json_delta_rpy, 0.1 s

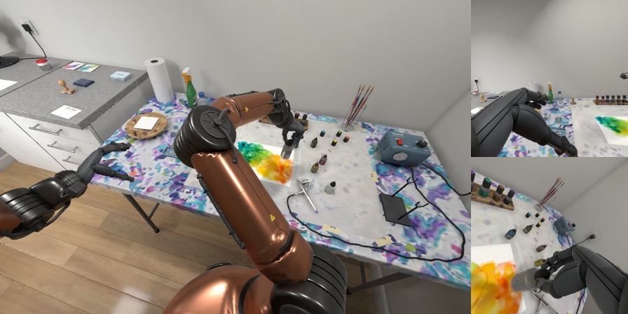R 413 -479 171, -3 0 -100, -31 -95 1, 14, tips 13 25 104, 20 52 105, 4 52 106, -8 36 47. L 480 56 283, 7 -79 -60, -92 18 -35, 81, tips 13 10 103, 18 -89 104, 3 -89 105, -11 -90 102. Camera 49 -38 679, 58 -32 -75, -48 -88 0

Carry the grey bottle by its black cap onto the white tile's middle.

{"right": {"position": {"x": -2.9, "y": 22.4, "z": -0.7}, "rotation": {"roll": 0.0, "pitch": 0.5, "yaw": 1.8}, "grip": 0.00}}
